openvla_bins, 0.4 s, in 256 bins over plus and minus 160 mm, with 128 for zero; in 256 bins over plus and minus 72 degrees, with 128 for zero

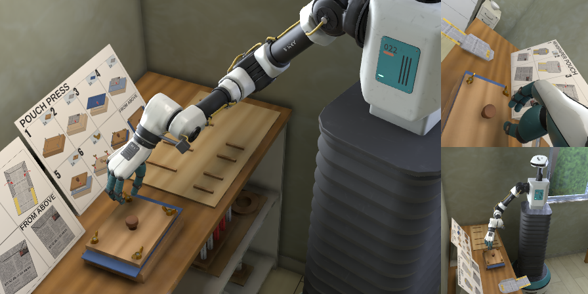R -226 114 1558, -13 77 63, -72 36 -59, 26, tips 16 27 125, 23 68 126, 6 67 125, -10 40 66, -22 39 59. Base. Camera 2001, -1 -77 -63

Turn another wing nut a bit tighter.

129 140 112 130 105 113 68 128 128 128 128 128 128 128 128 128 128 128 128 128 128 128 128 128 128
